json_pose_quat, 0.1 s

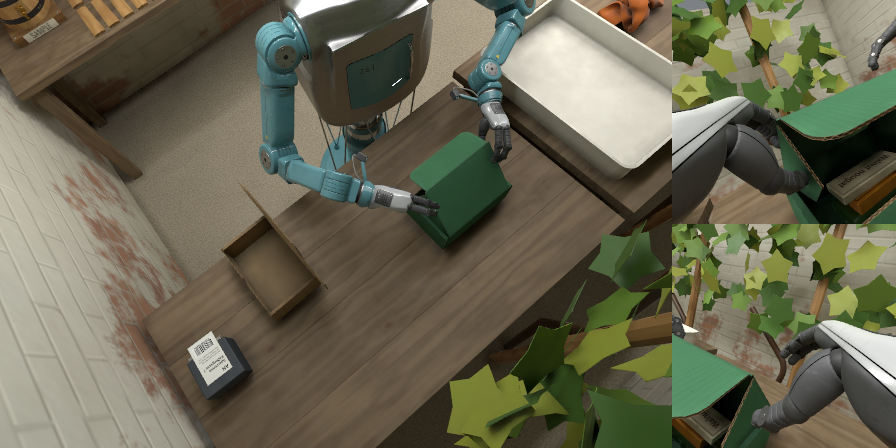R 521 -101 978, 21 67 -71, 79 31 53, 76, tips 16 0 124, 21 91 125, 4 91 125. L 472 147 928, 57 -45 -69, -78 -1 -63, 46, tips 15 -16 124, 21 -78 126, 4 -77 125. Base. Camera 837 -389 1927, -37 7 -93, 46 88 -11
{"right": {"position": [0.521, -0.101, 0.978], "rotation": [0.079, -0.456, -0.805, -0.372], "gripper": 0.076, "thumb": [0.016, 0.000, 0.124], "index": [0.021, 0.091, 0.125], "middle": [0.004, 0.091, 0.125]}, "left": {"position": [0.472, 0.147, 0.928], "rotation": [0.077, -0.598, 0.699, -0.384], "gripper": 0.046, "thumb": [0.015, -0.016, 0.124], "index": [0.021, -0.078, 0.126], "middle": [0.004, -0.077, 0.125]}, "base": [0.000, 0.000, 0.000]}

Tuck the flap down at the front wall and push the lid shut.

{"right": {"position": [0.521, -0.100, 1.019], "rotation": [0.094, -0.501, -0.805, -0.304], "gripper": 0.074, "thumb": [0.015, 0.002, 0.124], "index": [0.021, 0.091, 0.126], "middle": [0.004, 0.092, 0.125]}, "left": {"position": [0.472, 0.147, 0.927], "rotation": [0.076, -0.598, 0.699, -0.384], "gripper": 0.044, "thumb": [0.016, -0.017, 0.124], "index": [0.021, -0.076, 0.125]}}
